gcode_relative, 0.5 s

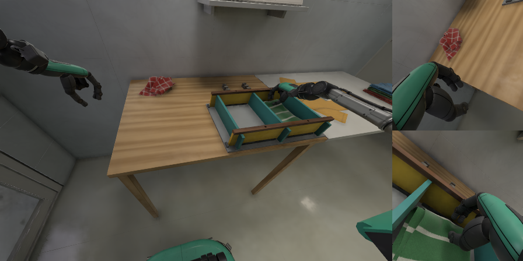R 656 -562 837, 34 0 -94, 94 -1 34, 23, tips 15 28 124, 24 65 125, 7 66 125, -10 41 66, -21 39 59. L 640 225 929, 0 0 -100, -81 58 0, 30, tips 15 -24 124, 24 -69 125, 6 -69 125, -10 -40 66, -21 -39 59. Base. Head -14 33. Camera 189 -21 1197, 66 -20 -73, -23 -97 6

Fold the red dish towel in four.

T1 G91 G1 X-9.7 Y-0.5 Z71.6 A0.0 B0.0 C0.0 S22.7
T2 G91 G1 X0.0 Y0.0 Z0.0 A0.0 B0.0 C0.0 S29.9
